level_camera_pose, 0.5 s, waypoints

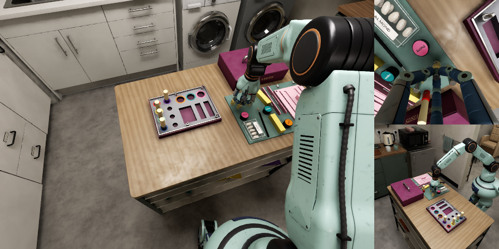R 252 637 516, 0 100 0, -62 0 78, 11, tips 0 -14 147, 12 6 146, -11 6 146. Base. Head 7 59. Camera 701, 0 85 52, 100 0 0
R563659379500600500438500578011t500500500i500500500m500500500 B500500500 E500500

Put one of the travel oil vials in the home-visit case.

R561651379500600500438500578000t500511494i485492491m515491491
